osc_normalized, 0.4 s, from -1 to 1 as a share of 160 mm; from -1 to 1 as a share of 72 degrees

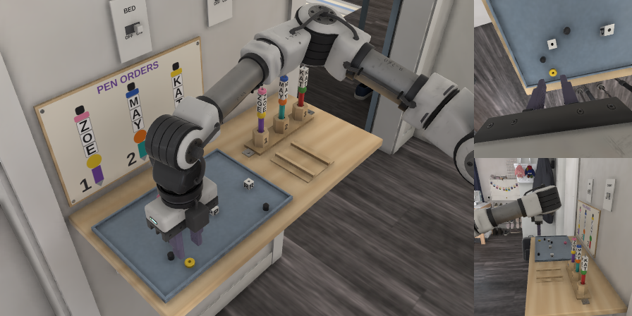R 566 388 63, 0 0 -100, -2 -100 0, 29. Camera 170 684 670, 52 -56 -65, -73 -68 -1

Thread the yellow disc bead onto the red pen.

[0.003, -0.003, -0.044, 0.000, 0.000, 0.000, 0.47]
